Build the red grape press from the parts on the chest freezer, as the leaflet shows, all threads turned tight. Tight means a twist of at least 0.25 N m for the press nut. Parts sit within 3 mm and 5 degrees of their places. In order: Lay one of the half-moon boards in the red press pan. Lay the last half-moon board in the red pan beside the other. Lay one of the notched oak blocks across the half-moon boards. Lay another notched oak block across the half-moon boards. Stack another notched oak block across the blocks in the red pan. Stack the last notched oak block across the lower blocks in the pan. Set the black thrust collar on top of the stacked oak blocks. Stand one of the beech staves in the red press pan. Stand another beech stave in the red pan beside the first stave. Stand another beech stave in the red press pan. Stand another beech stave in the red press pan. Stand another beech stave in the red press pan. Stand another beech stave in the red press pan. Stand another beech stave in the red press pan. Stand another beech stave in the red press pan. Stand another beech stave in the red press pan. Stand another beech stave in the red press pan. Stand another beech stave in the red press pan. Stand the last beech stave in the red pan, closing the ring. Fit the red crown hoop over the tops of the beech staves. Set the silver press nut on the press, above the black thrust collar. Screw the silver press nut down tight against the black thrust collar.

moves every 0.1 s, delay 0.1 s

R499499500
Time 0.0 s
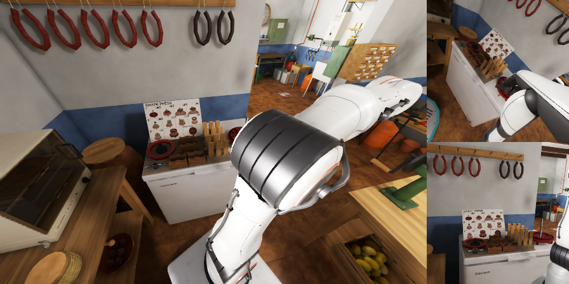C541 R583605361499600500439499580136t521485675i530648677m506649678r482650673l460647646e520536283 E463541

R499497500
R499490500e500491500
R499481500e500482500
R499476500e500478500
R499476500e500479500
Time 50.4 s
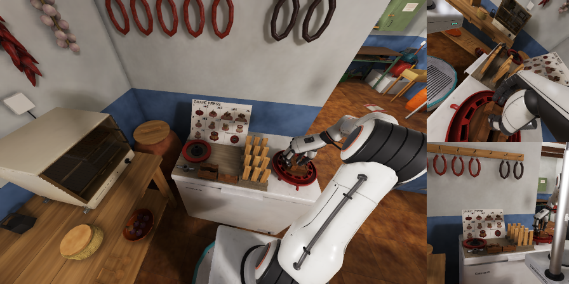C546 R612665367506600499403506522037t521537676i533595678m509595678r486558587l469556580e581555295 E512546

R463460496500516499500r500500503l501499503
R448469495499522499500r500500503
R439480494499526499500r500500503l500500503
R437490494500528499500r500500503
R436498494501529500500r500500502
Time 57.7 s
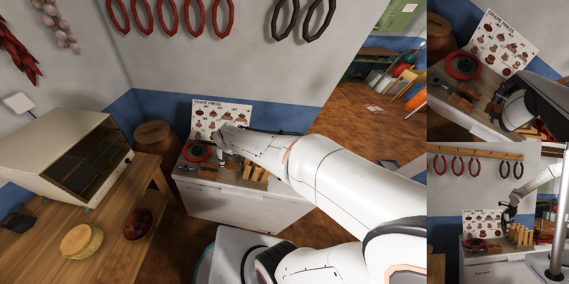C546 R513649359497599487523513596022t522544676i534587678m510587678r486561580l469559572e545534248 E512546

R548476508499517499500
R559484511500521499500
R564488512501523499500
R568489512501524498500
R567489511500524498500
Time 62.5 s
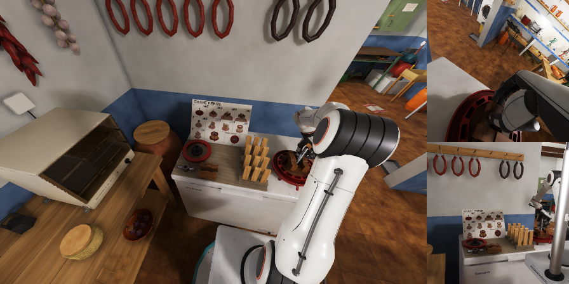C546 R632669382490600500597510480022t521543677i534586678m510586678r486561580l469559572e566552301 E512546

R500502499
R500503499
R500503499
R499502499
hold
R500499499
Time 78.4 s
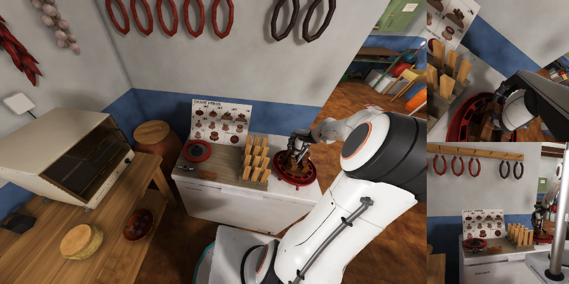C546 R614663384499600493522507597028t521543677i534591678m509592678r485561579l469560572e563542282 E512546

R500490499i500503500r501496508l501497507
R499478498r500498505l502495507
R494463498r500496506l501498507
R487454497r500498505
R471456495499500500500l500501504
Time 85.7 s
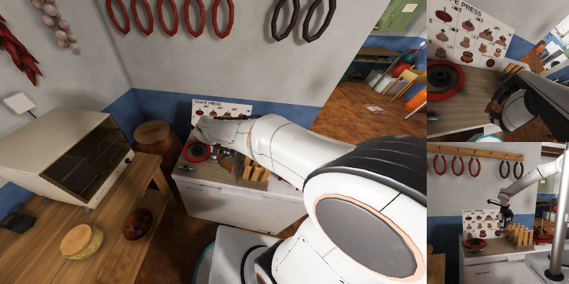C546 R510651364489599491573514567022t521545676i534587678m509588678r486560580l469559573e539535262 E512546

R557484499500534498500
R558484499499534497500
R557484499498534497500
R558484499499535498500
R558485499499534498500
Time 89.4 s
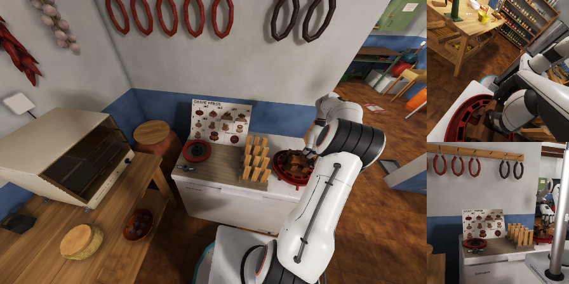C546 R629657365501600507477507403022t521545676i534587678m509588678r486560580l469559573e578565309 E512546

R500502499
R499503499
R499504499
R499504499
R500503499
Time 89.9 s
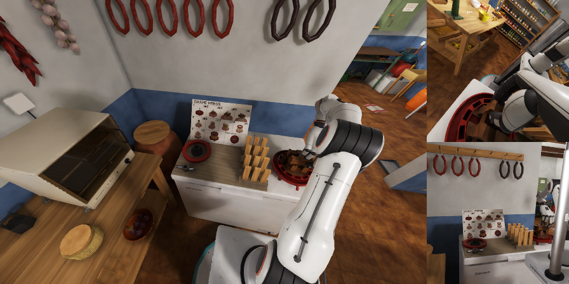C546 R629660365500600507478507403022t521545676i534587678m509588678r486560580l469559573e579565310 E512546

R500503499
R500503499
R499502499
R499502499
R499502499
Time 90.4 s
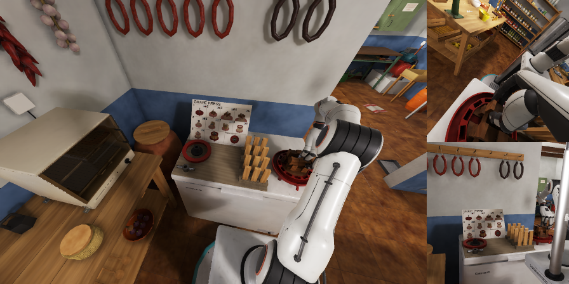C546 R630662365500600507477507403022t521545676i534587678m509588678r486560580l469559573e579566310 E512546

R499502499
R500503499
hold
R499499499
Rt503532489i497481493m499482492r499501499
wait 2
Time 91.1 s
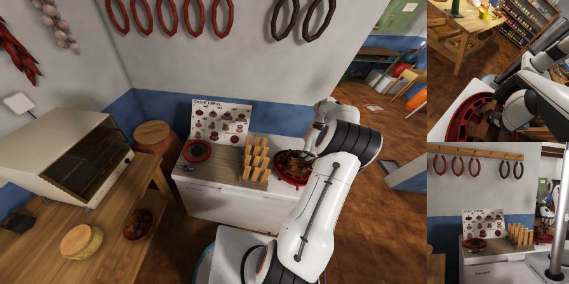C546 R629663365500600507477507403022t521544676i534587678m509588678r486560580l469559573e579566310 E512546

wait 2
R500499499t502525492i497486495m499487494
R500498499t501509498i499495499m500495499
Rt500499500i500501500m500501500
Rt500499500
Rt500499500i500502500m500502500
Rt500498500i500502500m500502500
Rt500495500i500507500m500506500r500499502l500499502
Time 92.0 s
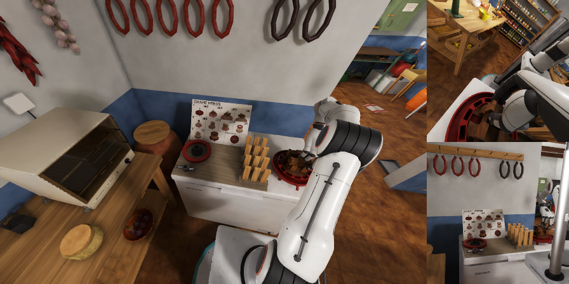C546 R630663365500600507477507403027t521541676i534589678m510591679r485561579l469559573e579566310 E512546

R499498499t500489500i500511500m500511500l500500504
R499490499t500486500i500515500m499514499r500497508l500499505
R499479499t501490500r500498506l502497508
R500464499
R499453499i500501500m500501500r500500503l501499503
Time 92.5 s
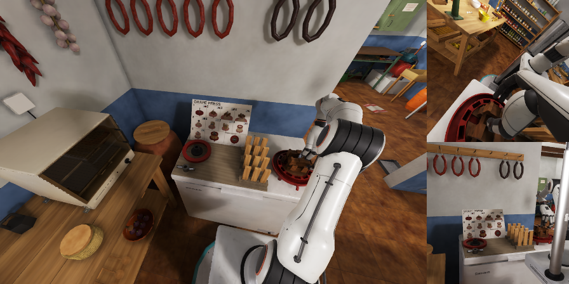C546 R629656365500600507478507403057t521527676i534606678m509606678r486558587l469556580e578565309 E512546

R495448500500498500500r500500503l501500503
R488450502499494500500r500500503
R475463507499485500500r500500503
R462478511499477499500r500500503
R451495513498471499500
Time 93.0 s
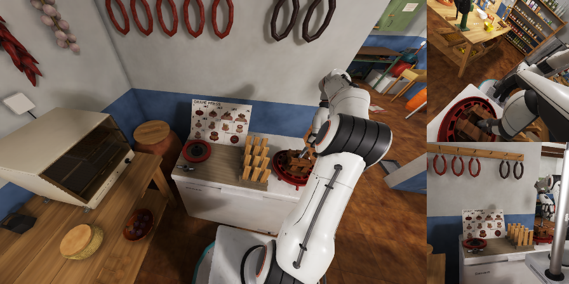C546 R622633368499600508494508401058t522526676i534606678m509606678r486558591l470556584e573558305 E512546

R446504515498468499500r500499502
R444510516499466500500
R445511516499467500500
R445511515499467500500
R445511515500467500500
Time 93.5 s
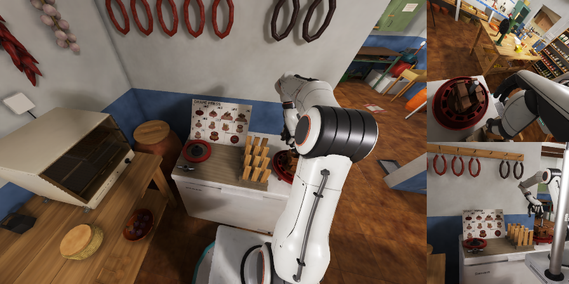C546 R594637376497600504552505415058t522526676i534606678m509606678r486557594l470556584e555549301 E512546

R446511515501467500500
R446511515500467500500
R447510515500467500500
R445511516501466500500
R446511515501467500500
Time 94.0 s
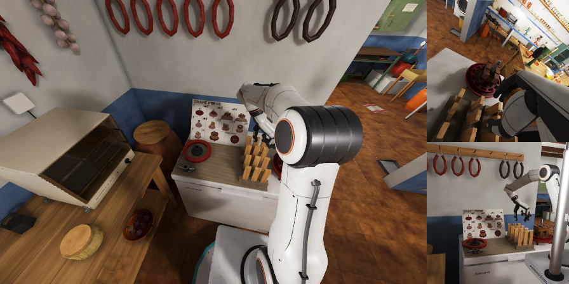C546 R564643385496600500593503463058t522526676i534606678m509606678r486557594l470556584e542545295 E512546

R446511515501467500500
R448510515502467500500
R446510515502467501500
R447511515501467501500
R447511515501467500500
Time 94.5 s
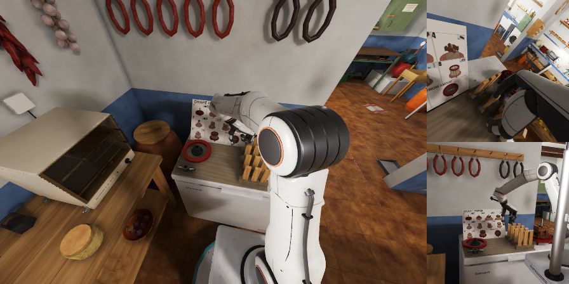C546 R535650393498600498597502525058t522526676i534606678m509606678r486557594l470556584e533544290 E512546

R447511516502467501500
R448510515502467501500
R449510515502467501500
R448510515502467501500
R448510516502467502500
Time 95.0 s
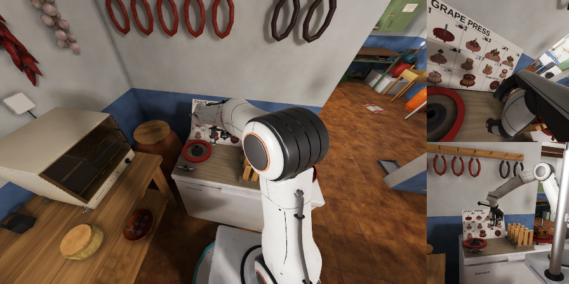C546 R505657402501600497563502578058t522526676i534606678m509606678r486557594l470556584e527545290 E512546

R449511516502468502500
R450514516502468502500
R451520515502469502500
R461527513502475502500
R472533510502481502500
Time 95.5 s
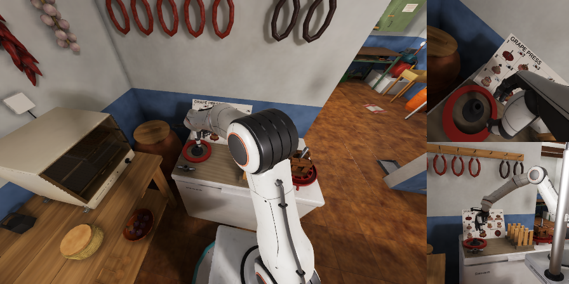C546 R478667410502600499508501600058t522526676i534606678m509606678r486557594l470556584e521549296 E512546

R485531506502489502500
R495522503
R501510501501500502500
hold
R503499500
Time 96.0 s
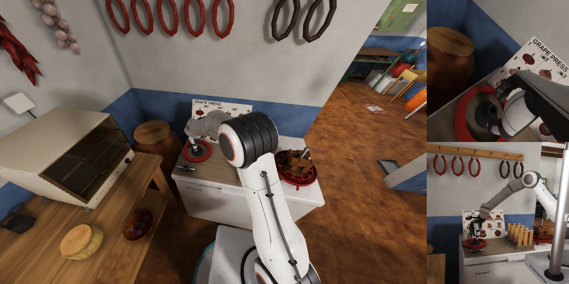C546 R471679412501600500494500600058t522526676i534606678m509606678r486557594l470556584e517556303 E512546

hold
R502500500t500503500i500496500m500498500
R502506500t500505500i500494500m500495500
R503513500i500494500
R503517499t499504500i500494500m500495500
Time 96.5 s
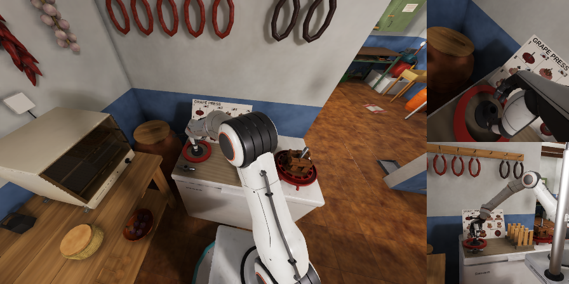C546 R472681413500600500494500600051t522530676i534601678m509603678r486557594l470556584e517556304 E512546

R502517499t499503500i500494500m500496500
R501512499t500503500i500494500m500496500
R501506499t500504500i500494500m500496500
R500501499t500504500i500494500m500496500
Rt500504500i500494499m500496500
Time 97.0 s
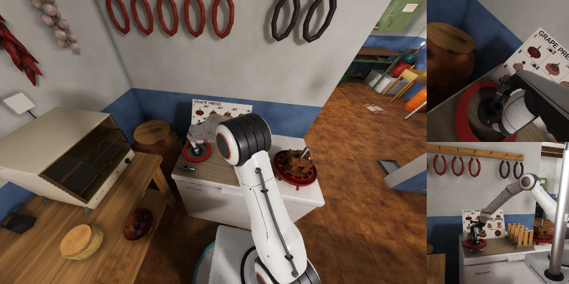C546 R472688413500600500494500600038t521535676i534592678m509596678r486557594l470556584e516559307 E512546

Rt500504500i500499499m500496500
R501499499t500504500m500496500
Rt500499500m500496500
Rt500499500i499500500m500496500
Rt500501500i499501500m500501500
Rt501515497i499494499m500495498r500501498l500500499
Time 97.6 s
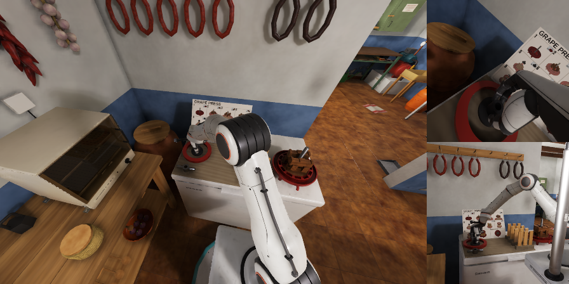C546 R472688413500600500494500600033t521537677i534591678m509590678r486557594l470556584e516559307 E512546

Rt502525493i499489497m500490496r500500496l500500496
Rt502526493i498488497m499489496r500500496l501501496
Rt502526492i498487496m499488495r500500496l501501496
Rt502526492r500500496l501501496
Rt502527492r500501496
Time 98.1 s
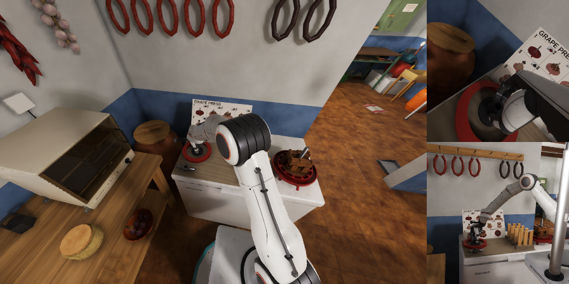C546 R472688413500600500494500600028t521541676i534590678m508589677r486557589l470557580e516559307 E512546

Ri498486496m500488495r500501496l500501497
Rt503528491r500501496l500501497
Rt503529491m500487495r500501496l500501497
Rr500501496l500501497
Rt503530490i498485495
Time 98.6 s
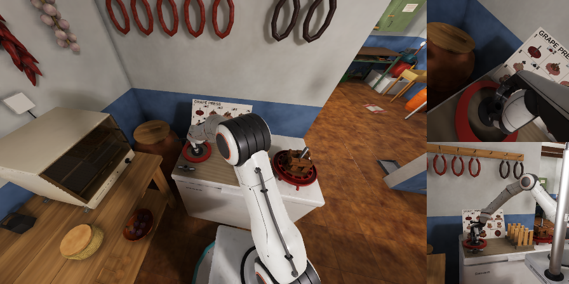C546 R472688413500600500494500600028t521541676i534590678m509589677r486558582l469558574e516559307 E512546

R501498499t503531490r499502498l500501498
R502497499m499486494
Rt503532489i497484495r499502499
Rt503534488i497483494m499485493r500502499
Rt503535488
hold
R501492499
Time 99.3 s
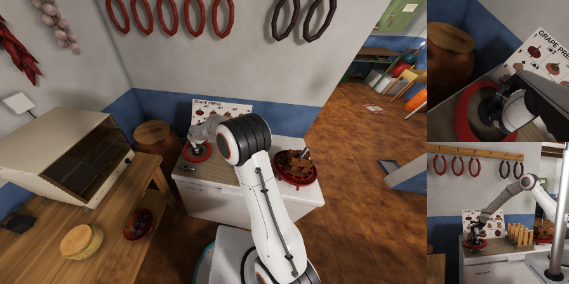C546 R472688413500600500494500600027t521541676i534590678m509589677r486561579l469559572e516559307 E512546

R502482498
R506468497500501500500
R513453495500503500500
R525447493500505500500
R538447490499507500500
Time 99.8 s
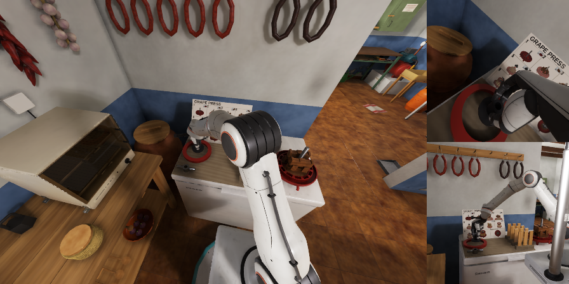C546 R475677412500600500496500600027t521541676i535590678m509589677r486561579l469559572e519554302 E512546

R549456486499509500500
R556463485499511500500
R561470484499512500500
R563476483499512500500
R564480482499513499500
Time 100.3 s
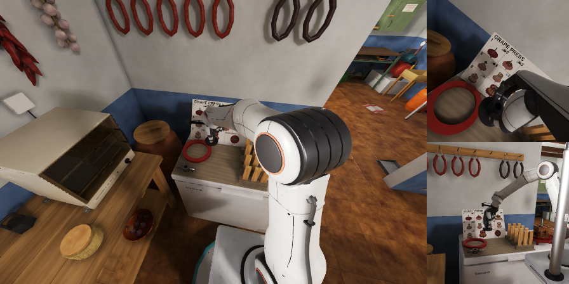C546 R501655406499600501514500599027t521541676i535590678m509589677r486561579l469559572e532541285 E512546

R565481483499513499500
R564481483499512499500t505534488i496483494
R566481482499513499500
R564482483499513499500
R565482483499513499500
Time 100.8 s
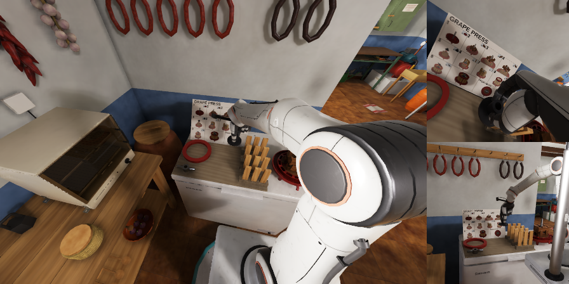C546 R535645397498600501536500593027t522541676i533590678m508589677r486561579l469559572e541536271 E512546

R564481483500512498500
R565481482499513498500
R565481482499513499500
R566481483500513499500
R566481483500513498500
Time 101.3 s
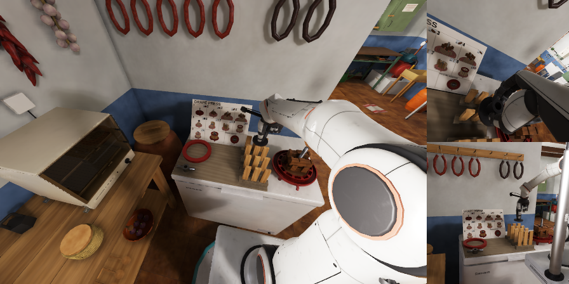C546 R569637388498600500557501582027t522541676i533590678m508589677r486561579l469559572e545535262 E512546

R565481483499513498500
R565483482499513499500
R566485482499513499500
R563490483500513498500
R559496485500512498500
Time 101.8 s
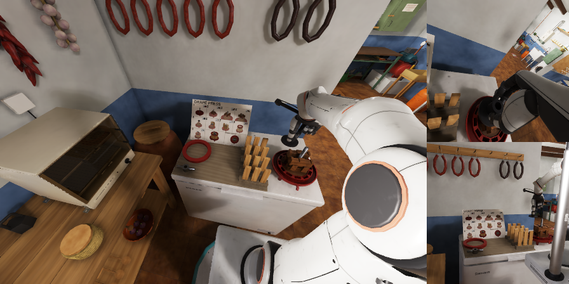C546 R603629380498600500575502567027t522541676i533590678m508589677r486561579l469559572e547534261 E512546

R546504488500509498500
R527511492499506498500t503534488i497482494m500485494
R511510496
R504505498
R501499499
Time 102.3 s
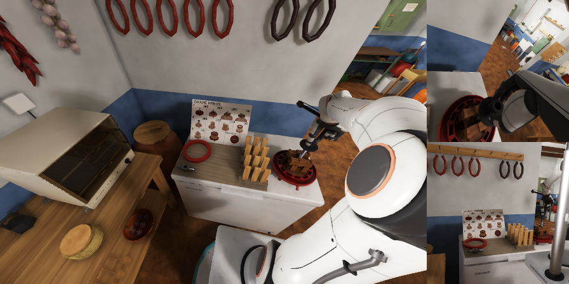C546 R623632374499600500583501556027t522541676i533590678m509589677r486561579l469559572e551535266 E512546

hold
hold
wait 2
R499498499
hold
hold
